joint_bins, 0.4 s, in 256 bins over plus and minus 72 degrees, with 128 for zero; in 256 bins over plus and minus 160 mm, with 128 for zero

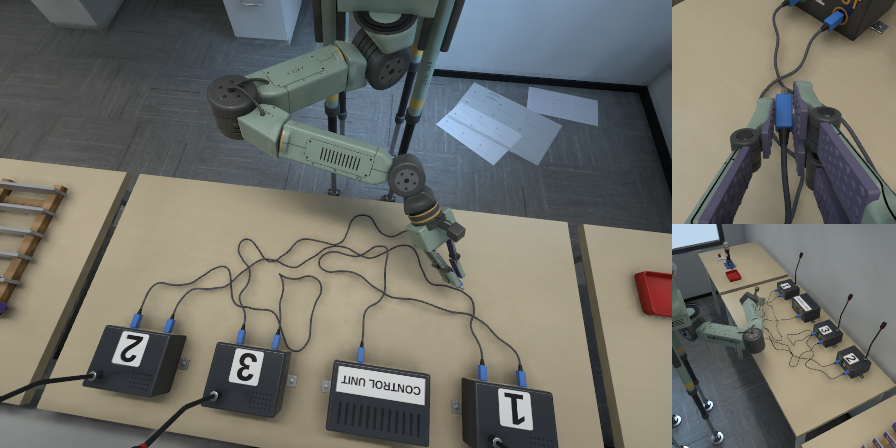R joints 55 97 -90 136 -126 46 55, 693 211 853, 57 56 -60, 70 -72 -1, 13. Torso joints 568. Base. Camera 867 -8 1495, -37 -7 -93, -13 99 -2

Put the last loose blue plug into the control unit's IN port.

126 122 124 121 110 147 149 0 128 128 128 128
